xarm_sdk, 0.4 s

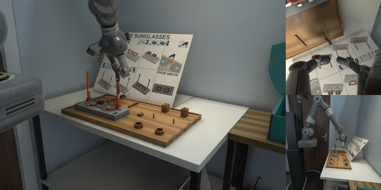R 581 -90 120, 44 0 -90, 58 77 28, 16, tips 0 -21 158, 30 125 157, 0 19 160, -30 125 157. Camera -272 -459 305, 91 29 -29, 31 -95 1
arm.set_servo_cartesian([580.7, -90.3, 119.9, 162.4, 19.9, 136.9])
arm.set_gripper_position(92)
arm.move_thumb(0.0, -20.9, 157.7)
arm.move_index(30.3, 125.1, 156.6)
arm.move_middle(0.0, 18.8, 159.5)
arm.move_ring(-30.3, 124.6, 156.8)

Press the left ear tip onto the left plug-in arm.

arm.set_servo_cartesian([594.0, -92.4, 78.5, 169.8, 29.3, 160.4])
arm.move_thumb(0.0, -20.8, 157.6)
arm.move_index(30.3, 125.2, 157.0)
arm.move_middle(0.0, 19.1, 159.7)
arm.move_ring(-30.3, 125.5, 156.8)
